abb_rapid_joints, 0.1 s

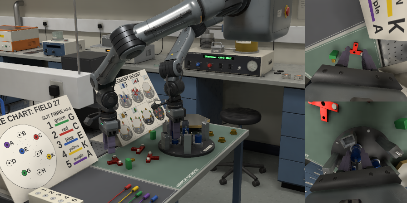R joints 69 -9 -125 78 -56 -14 -50, 317 66 68, -1 0 -100, 76 -65 -1, 29. L joints 63 42 -102 73 -55 -11 -3, 472 328 67, 0 0 -100, 84 -54 0, 38. Torso joints 686. Base. Camera -481 1535 695, 51 -82 -27, -85 -52 -2
T_ROB_R: MoveAbsJ [69.4,-9.0,-124.8,78.3,-55.5,-13.6,-50.2], vmax, fine, tool0;
T_ROB_R: g_MoveTo 29.0;
T_ROB_L: MoveAbsJ [62.6,42.4,-102.0,73.1,-55.0,-10.7,-3.4], vmax, fine, tool0;
T_ROB_L: g_MoveTo 38.0;
Set_torso [686.0];
Set_base [0.0,0.0,0.0];

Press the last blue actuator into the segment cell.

T_ROB_R: MoveAbsJ [66.8,-8.5,-123.5,75.9,-55.9,-15.2,-53.0], vmax, fine, tool0;
T_ROB_R: g_MoveTo 0.0;
T_ROB_L: MoveAbsJ [62.6,42.4,-102.0,73.0,-55.0,-10.7,-3.4], vmax, fine, tool0;
Set_base [0.0,-0.1,0.0];
